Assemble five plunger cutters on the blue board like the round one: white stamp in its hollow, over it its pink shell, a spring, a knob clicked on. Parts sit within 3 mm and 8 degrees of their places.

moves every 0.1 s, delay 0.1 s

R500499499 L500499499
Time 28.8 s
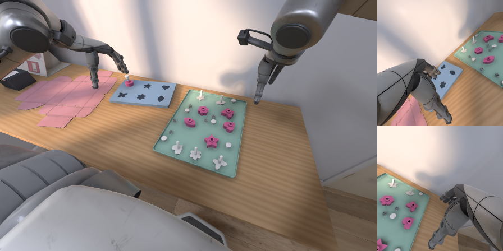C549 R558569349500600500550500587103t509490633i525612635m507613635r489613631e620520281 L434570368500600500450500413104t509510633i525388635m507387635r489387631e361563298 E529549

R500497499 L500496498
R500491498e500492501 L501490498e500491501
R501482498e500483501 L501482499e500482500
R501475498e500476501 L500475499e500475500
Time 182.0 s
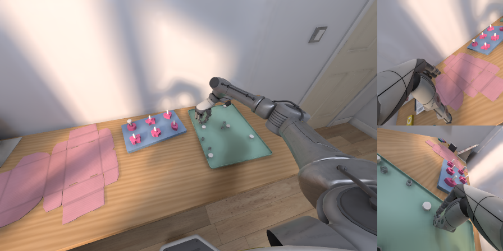C544 R523647409500600500404500474005t515531635i518559637m507547580r489544571e587585344 L360571282500600500525500403104t509510633i525388635m507387635r489387631e357564181 E485544

Rt500506498i501494497m500500496r500500497
Rt501509498i501493497
Rt501509498i501492498m500500497r500500497
Rt501508498m500500497r500500497
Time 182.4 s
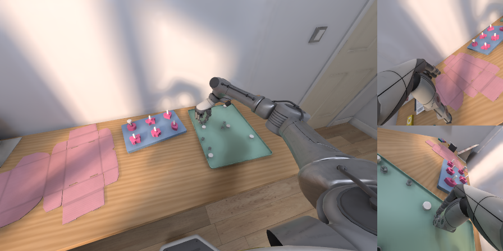C544 R523647409500600500404500474004t516532634i517559636m507547576r489544568e587585343 L360571282500600500525500403104t509510633i525388635m507387635r489387631e357564180 E485544

hold
Rm500500497r500501497
hold
hold
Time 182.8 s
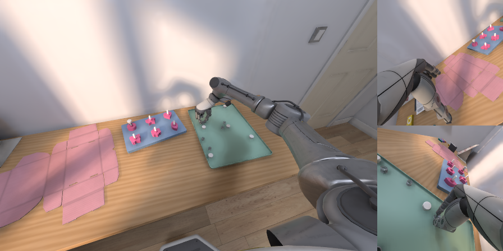C544 R523647409500600500404500474004t516532634i517558636m507547573r489544564e587585343 L360571282500600500525500403104t509510633i525388635m507387635r489387631e357564180 E485544

R501500500
hold
hold
R500501499
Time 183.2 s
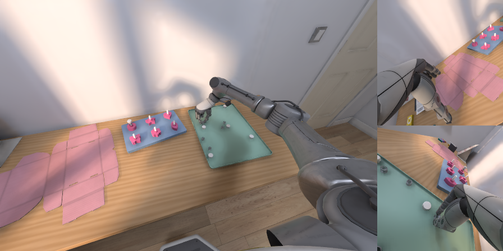C544 R523647409500600500404500474004t516532634i517559636m507547573r489545564e587585344 L360571282500600500525500403104t509510633i525388635m507387635r489387631e357564181 E485544

hold
hold
R501488499500501500500
R499474499500502500500
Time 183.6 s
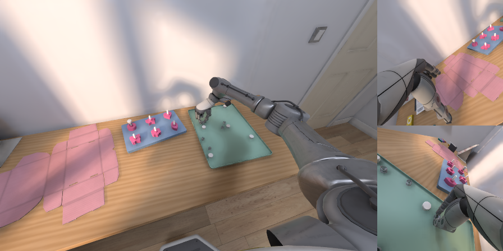C544 R523646409500600500403500474004t515532634i518558636m507547573r489545564e588584343 L360571282500600500525500403104t509510633i525388635m507387635r489387631e357564180 E485544

R494460501501506500500e508482503
R487455502501510500500e506480504
R474457505500512500500e493482508
R462464508500512500500e480486511
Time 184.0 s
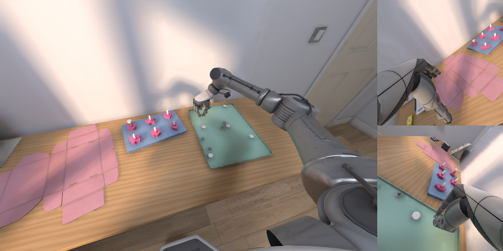C544 R517629411500600501401501486004t515532634i518558636m507547573r489545564e589577345 L360571282500600500525500403104t509510633i525388635m507387635r489387631e357564181 E485544

R452475510500512501500e471489512
R448484511500513501500
R446493511500513500500
R446498511501513500500
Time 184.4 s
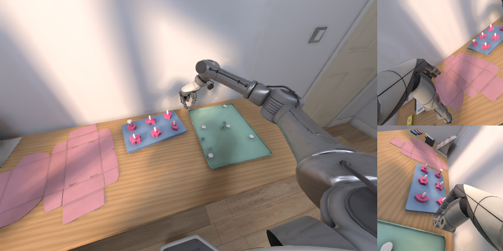C544 R493622416501600499400501506004t515532634i518558636m507547573r489545564e576574350 L360571282500600500525500403104t509510633i525388635m507387635r489387631e357564180 E485544

R447502511501513501500
R450505510501512501500
R458509508501510500500
R468512506501508500500
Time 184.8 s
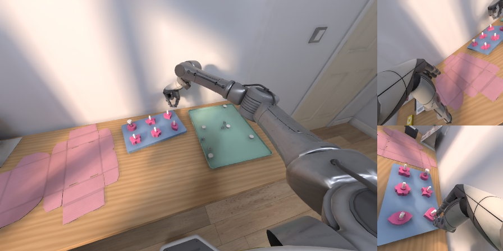C544 R475624420501600499402501521004t515532634i518558636m507547573r489545564e558574352 L361571282500600500525500403104t509510633i525388635m507387635r489387631e357564180 E485544

R482513504501505500500
R493512502
R500508500
hold
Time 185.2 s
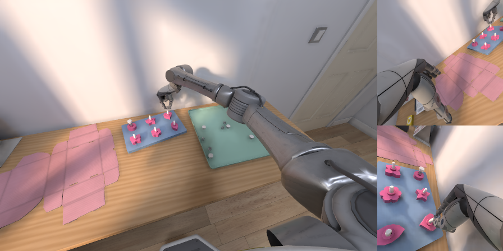C544 R470629421501600500403501525004t515532634i518558636m507547573r489545564e551576351 L361571282500600500525500403104t509510633i525388635m507387635r489387631e357564180 E485544

R501500499501501501500
hold
hold
R502499499
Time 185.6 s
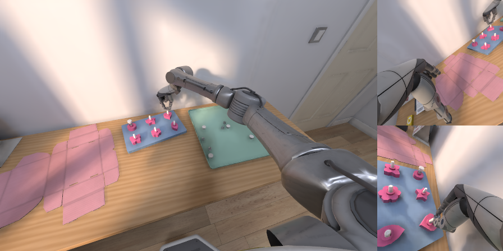C544 R470629421500600500403500526004t515532634i518558636m507547573r489545564e552576351 L361571282500600500525500403104t509510633i525388635m507387635r489387631e357564180 E485544

hold
hold
hold
R502498498
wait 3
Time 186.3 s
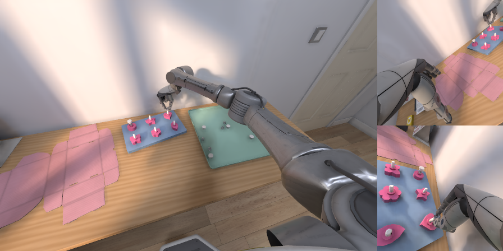C544 R470629421500600500403500526004t515532634i518558636m507547573r489545564e553576351 L361571282500600500525500403104t509510633i525388635m507387635r489387631e357564180 E485544

R502502499
R503505499
R503507499
R502508499
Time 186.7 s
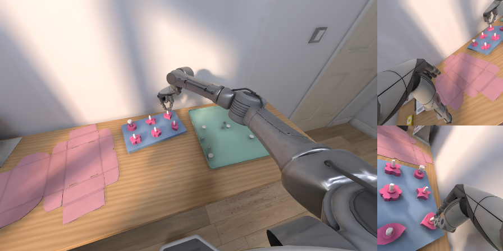C544 R470631421500600500403500526004t515532634i518558636m507547573r489545564e553578351 L361571282500600500525500403104t509510633i525388635m507387635r489387631e357564180 E485544

R501510499
R501512499e495503499
R500511499
R501508499
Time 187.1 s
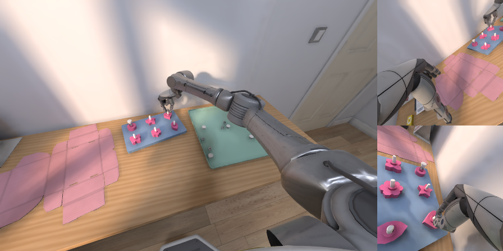C544 R470635421500600500403500526004t515532634i518558636m507547573r489545564e552579350 L361571282500600500525500403104t509510633i525388635m507387635r489387631e357564180 E485544

R501505499
hold
R501499499
hold
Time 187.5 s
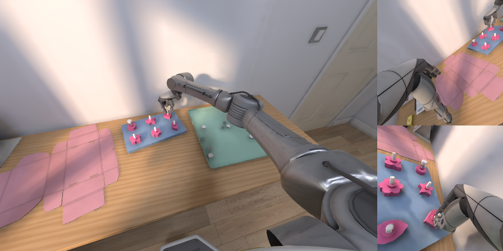C544 R470637421500600500403500526004t515532634i518558636m507547573r489545564e552580350 L361571282500600500525500403104t509510633i525388635m507387635r489387631e357564180 E485544

hold
R501500499t501504500i501496499
Rt500499500i500499500
Ri500501500
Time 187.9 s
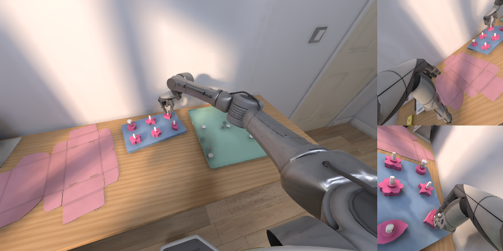C544 R470637421500600500403500526005t515531635i518559636m507547573r489545564e552580350 L361571282500600500525500403104t509510633i525388635m507387635r489387631e357564180 E485544

R501498498
Rt500499500i500501500
R502497499i500501500
R502496499t499496499i499505499
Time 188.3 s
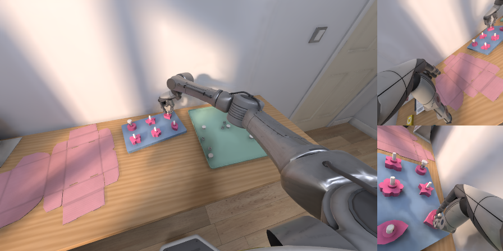C544 R470636421500600500403500526008t515529634i517560636m507547573r489545564e552580350 L361571282500600500525500403104t509510633i525388635m507387635r489387631e357564180 E485544

R502493499t499493500i499511499m500500502r500499503
R503484497500501500500t499492500i499514500m500501504r500499505
R507475494500503500500t499496500i499511500m500501504r500499505
R520474485500510500500t500499500m500500502r500500504
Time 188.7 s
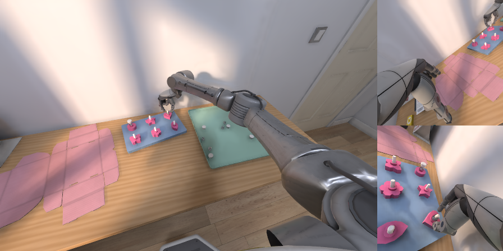C544 R471631420500600500404500528022t514522634i516573636m507548576r489543569e556578351 L361571282500600500525500403104t509510633i525388635m507387635r489387631e358564180 E485544

R533479474500517500500t500502500i500501500m500500502
R545487464500523500500m500500502
R550491458499526501500t501503500
R552496455499527501500m500500502
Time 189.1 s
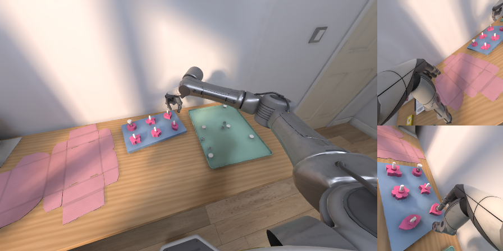C544 R487624407500600501417500555021t514524634i517575636m507548578r489544571e583580346 L361571282500600500525500403104t509510633i525388635m507387635r489387631e357564180 E485544

R553499455499528500500t501502500
R553504455499528500500m500499501
R552508457499527500500
R548515461499526500500e537512472
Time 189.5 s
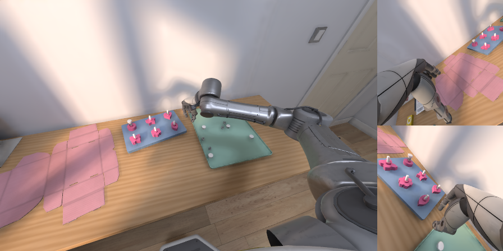C544 R509625389500600501444499583018t515526634i517575636m507547580r489544571e606586334 L360571282500600500525500403104t509510633i525388635m507387635r489387631e357564181 E485544

R541521467499524499500
R530526476499519499500
R518528485499515499500
R509524492499509499500
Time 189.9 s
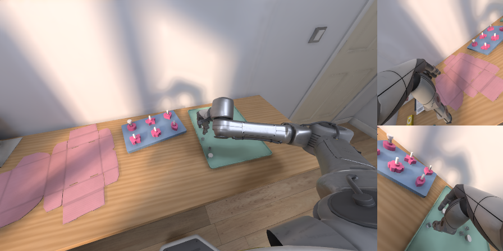C544 R521635378500600501470499595018t515526634i517574636m507547580r489544571e613593325 L360571282500600500525500403104t509510633i525388635m507387635r489387631e357564181 E485544

R504517497499504499500
R502508499
hold
hold
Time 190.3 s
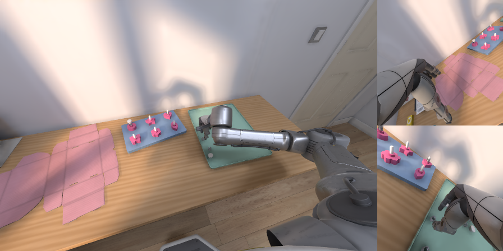C544 R522640378501600500474500596018t515526634i517574636m507547580r489544571e613596324 L360571282500600500525500403104t509510633i525388635m507387635r489387631e357564181 E485544

hold
hold
R500500500
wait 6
R501506499t501503500i500496500
R501513499t501505500i500494500
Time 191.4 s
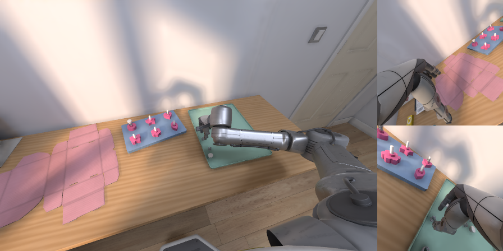C544 R522640378501600500474500596018t515526634i517574636m507547580r489544571e613597324 L360571282500600500525500403104t509510633i525388635m507387635r489387631e357564181 E485544

R501516499i500494500
R501514499t501504500i500494500
R501510499t500504500i500494500
R501505500i501493500
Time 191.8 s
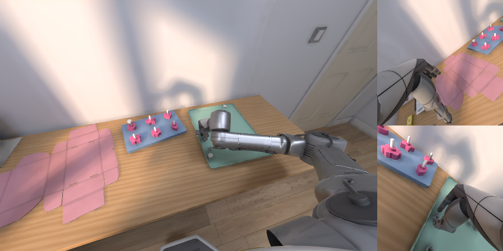C544 R522646378501600500474500596008t515532634i517567636m507547580r489544571e612600322 L360571282500600500525500403104t509510633i525388635m507387635r489387631e357564181 E485544

R501502500t501504500i501493499
Rt501504500i501493499
Rt500503499i500496499
Rt500505498i501493498m500500497r500500498
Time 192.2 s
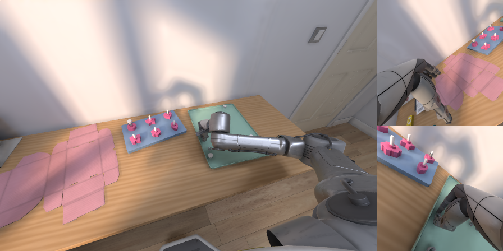C544 R522647378501600500474500596004t516534635i517562636m507547580r489544571e612600322 L360571282500600500525500403104t509510633i525388635m507387635r489387631e357564181 E485544

Rt500506498r500500497
Rt501507499i501493498m500500496r500500497
Rm500500497r500500497
Rm500500497r500500497
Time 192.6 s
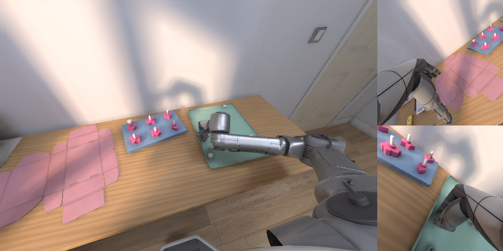C544 R522647378501600500474500596003t516534634i517561636m507547576r489544568e612600322 L360571282500600500525500403104t509510633i525388635m507387635r489387631e357564181 E485544

R500498499m500500497r500501497
R500489499
R498477501
R493466503e495483515
